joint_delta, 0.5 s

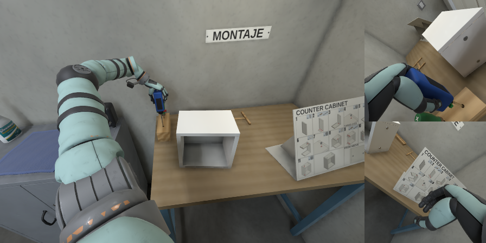R joints 83 48 -55 72 -111 80 147, 604 -126 270, 0 0 -100, 64 77 0, 18, tips 12 24 105, 20 55 106, 5 54 106. L joints 4 111 -30 58 -40 83 72, 344 667 237, 4 -1 -100, -84 54 -4, 36, tips 17 -12 104, 19 -61 106, 3 -61 105. Torso joints 318. Base. Head 54 35. Camera 75 74 582, 45 66 -60, 81 -59 -5

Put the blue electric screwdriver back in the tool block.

R500501500501500500500501t500500500i500500500m500500500 L495496497505507488498485t501482497i499515496m500508497 B500500500
